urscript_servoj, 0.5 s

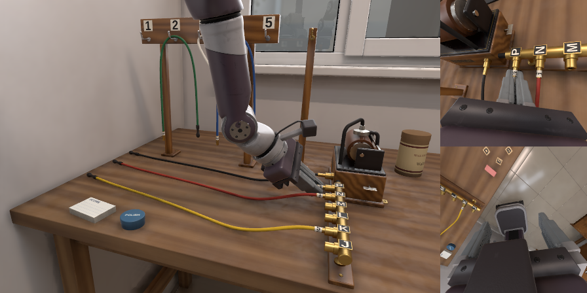R joints -12 40 31 78 0 31 12, 484 -99 247, 0 0 -100, 0 -100 0, 94. L joints 15 89 31 44 -44 -37 153, 595 237 42, 72 -24 -65, -65 -58 -50, 7. Torso joints 884. Camera 149 -150 307, 47 83 -30, 87 -49 1
servoj([-0.2052, 0.7045, 0.5364, 1.3684, -0.0023, 0.5326, 0.2066]) # right
rq_move(0) # right
servoj([0.2617, 1.5537, 0.5438, 0.7666, -0.7663, -0.6409, 2.6714]) # left
rq_move(237) # left
set_torso([0.884])

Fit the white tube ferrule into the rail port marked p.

servoj([-0.2023, 0.7089, 0.5347, 1.3640, -0.0004, 0.5352, 0.2026]) # right
servoj([0.2555, 1.5741, 0.5260, 0.7514, -0.7756, -0.6379, 2.6858]) # left
rq_move(254) # left
